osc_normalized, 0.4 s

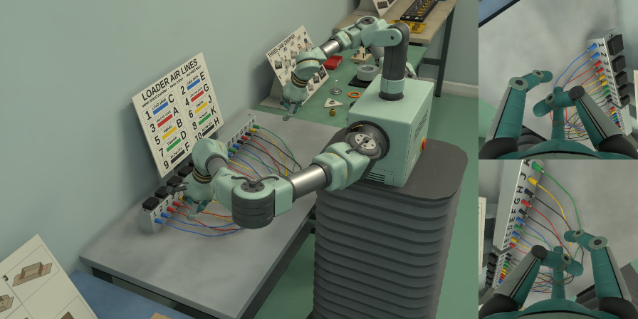R 480 -267 174, 37 1 -93, -93 0 -37, 28, tips 0 28 103, 17 10 147, -16 10 146. L 478 389 173, 37 0 -93, 93 -1 37, 29, tips 0 -28 102, 17 -9 147, -17 -9 147. Base. Camera -312 1406 1160, 43 -72 -54, -87 -49 -5

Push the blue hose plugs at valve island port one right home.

[-0.071, -0.087, 0.028, 0.000, 0.000, 0.000, 0.60, 0.000, 0.000, 0.000, 0.000, 0.000, 0.000, 0.000, 0.000, 0.000, -0.070, 0.021, 0.030, 0.000, 0.000, 0.000, 0.59, 0.000, 0.000, 0.000, 0.000, 0.000, 0.000, 0.000, 0.000, 0.000, 0.000, 0.000, 0.000]
